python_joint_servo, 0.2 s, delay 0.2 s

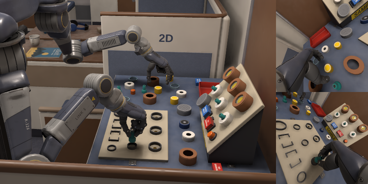R joints 51 38 -89 120 26 -81 25, 404 -61 71, 0 0 -100, 86 51 0, 7, tips 15 35 124, 23 58 125, 6 57 125, -9 40 60, -21 39 54. L joints 83 46 -75 99 44 -70 3, 484 379 60, 0 0 -100, -100 0 0, 65, tips 15 -7 125, 24 -86 125, 6 -87 125, -10 -40 66, -21 -39 60. Torso joints 620. Base. Camera 490 -989 699, -6 89 -46, 100 7 0
right.servo_j([0.893, 0.660, -1.550, 2.098, 0.453, -1.406, 0.439])
right.gripper.move(0.007)
right.move_thumb(0.015, 0.035, 0.124)
right.move_index(0.023, 0.058, 0.125)
right.move_middle(0.006, 0.057, 0.125)
right.move_ring(-0.009, 0.040, 0.060)
right.move_little(-0.021, 0.039, 0.054)
left.servo_j([1.448, 0.803, -1.312, 1.726, 0.775, -1.220, 0.056])
left.gripper.move(0.065)
left.move_thumb(0.015, -0.007, 0.125)
left.move_index(0.024, -0.086, 0.125)
left.move_middle(0.006, -0.087, 0.125)
left.move_ring(-0.010, -0.040, 0.066)
left.move_little(-0.021, -0.039, 0.060)
torso.move(0.620)
base.move(0.000, 0.000, 0.000)

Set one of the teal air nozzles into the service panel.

right.servo_j([0.904, 0.653, -1.569, 2.087, 0.437, -1.392, 0.443])
right.gripper.move(0.000)
right.move_thumb(0.016, 0.042, 0.122)
right.move_index(0.023, 0.054, 0.124)
right.move_middle(0.006, 0.054, 0.124)
right.move_ring(-0.010, 0.041, 0.058)
right.move_little(-0.021, 0.041, 0.052)
left.move_index(0.024, -0.087, 0.125)
left.move_ring(-0.010, -0.041, 0.066)
